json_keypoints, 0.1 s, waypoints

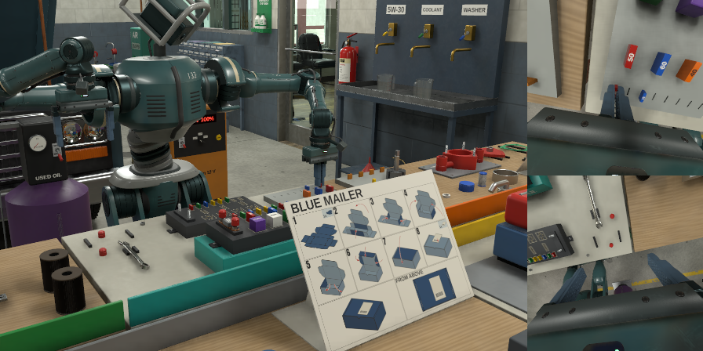R 336 -338 1125, 1 0 -100, -2 -100 0, 110. L 342 393 885, 1 0 -100, -2 -100 0, 4. Base. Camera 1672 -718 1431, -79 53 -29, 56 83 0
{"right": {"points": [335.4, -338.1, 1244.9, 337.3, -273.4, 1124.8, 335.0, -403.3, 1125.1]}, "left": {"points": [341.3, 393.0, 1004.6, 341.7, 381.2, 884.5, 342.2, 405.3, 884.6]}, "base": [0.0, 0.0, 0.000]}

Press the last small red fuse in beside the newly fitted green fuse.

{"right": {"points": [335.6, -337.5, 1244.8, 337.5, -272.7, 1124.7, 335.2, -402.7, 1125.0]}, "left": {"points": [340.9, 384.1, 1023.5, 341.9, 374.8, 903.5, 342.1, 394.8, 903.6]}, "base": [0.1, 0.4, 0.000]}
